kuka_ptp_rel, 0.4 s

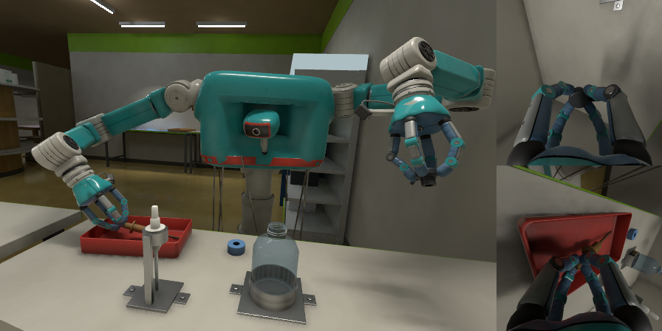R joints -12 66 0 112 101 -73 -30, 297 -380 50, 6 62 -78, 76 48 44, 5, tips 0 -8 124, 9 0 122, 0 11 123, -11 0 126. L joints 79 59 -64 113 -113 79 -75, 525 188 244, 50 -9 -86, -74 -56 -38, 23, tips 0 18 123, 18 0 122, 0 -19 122, -18 0 122. Torso joints 441. Base. Camera 863 -124 309, -98 9 -19, 8 100 5

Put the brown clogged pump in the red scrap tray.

R: PTP_REL {A1 0.11, A2 0.03, A3 0.00, A4 -0.25, A5 0.12, A6 -0.10, A7 -0.17}
R: GRIP(14.1)
R: SET_thumb({thumb_x 0.0, thumb_y -8.8, thumb_z 2.3})
R: SET_index({index_x 9.8, index_y -1.0, index_z 1.9})
R: SET_middle({middle_x 0.0, middle_y 12.7, middle_z 3.3})
R: SET_ring({ring_x -11.5, ring_y -1.0, ring_z 3.0})
L: GRIP(8.1)
